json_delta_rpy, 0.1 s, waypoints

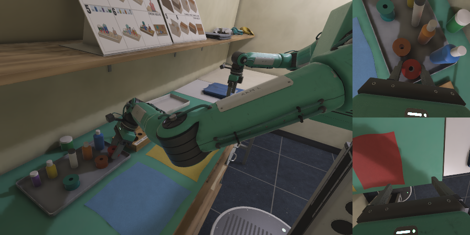R 446 -367 163, 0 0 -100, 0 -100 0, 110. L 721 312 29, 27 42 -87, 85 -53 0, 47. Base. Camera 237 743 546, 39 -79 -48, -86 -49 10

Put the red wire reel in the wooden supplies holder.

{"right": {"position": {"x": -0.1, "y": -0.2, "z": 0.0}, "rotation": {"roll": 0.0, "pitch": -0.1, "yaw": 0.0}}, "left": {"position": {"x": -0.1, "y": 0.3, "z": 13.1}, "rotation": {"roll": 0.0, "pitch": 0.5, "yaw": -0.1}, "grip": 0.34}, "base": {"forward": 0.0, "left": -0.2, "turn_left": 0.0}}
